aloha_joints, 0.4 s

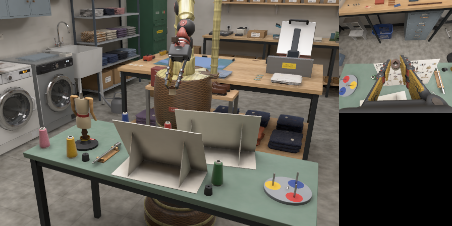R joints -18 19 -2 119 -69 13 -94, 684 152 448, 64 -1 -77, -6 -100 -4, 28. Torso joints 371. Base. Camera 1934 560 805, -89 -30 -35, -32 95 1
[-0.311, 0.331, -0.029, 2.082, -1.201, 0.220, -1.636, 0.21, 0.371, 0.000, 0.000, 0.000]

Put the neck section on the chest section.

[-0.157, 0.313, -0.010, 2.083, -1.211, 0.218, -1.629, 0.14, 0.371, 0.000, 0.000, 0.000]
